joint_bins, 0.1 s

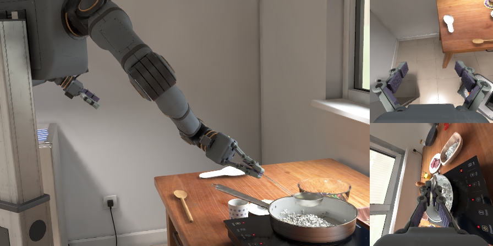R joints -44 54 108 -15 -100 13, 196 -608 245, -15 -92 -36, -39 39 -83, 2. L joints 5 39 96 73 -61 129, 569 282 318, 56 -52 -65, -73 -68 -9, 106. Torso joints 899. Camera -941 -1147 632, 82 54 -20, 54 -84 -5

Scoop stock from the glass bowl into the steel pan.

125 139 130 140 128 124 1 128 128 128 128 128 128 255 128
